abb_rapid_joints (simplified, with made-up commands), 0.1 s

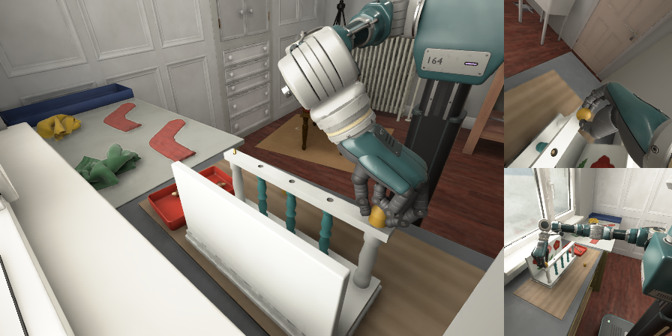R joints 79 10 -65 51 100 -85 -65, 625 62 209, 0 0 -100, -23 97 0, 20, tips 14 29 124, 23 65 125, 6 63 125, -10 40 59, -21 40 53. Torso joints 711. Base. Camera 952 133 484, -59 -59 -55, -68 73 -5
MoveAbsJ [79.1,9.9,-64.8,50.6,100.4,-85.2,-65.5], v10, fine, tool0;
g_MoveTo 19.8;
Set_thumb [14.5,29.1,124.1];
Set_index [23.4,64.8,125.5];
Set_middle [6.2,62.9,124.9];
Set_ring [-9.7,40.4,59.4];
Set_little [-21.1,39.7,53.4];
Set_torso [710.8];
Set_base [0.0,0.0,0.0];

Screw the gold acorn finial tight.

MoveAbsJ [76.7,17.6,-66.7,67.8,91.3,-71.8,-35.0], v800, fine, tool0;
g_MoveTo 4.7;
Set_thumb [16.5,44.0,119.6];
Set_index [22.4,58.3,123.0];
Set_middle [6.2,56.8,121.8];
Set_ring [-9.7,41.5,57.2];
Set_little [-20.7,39.8,52.7];
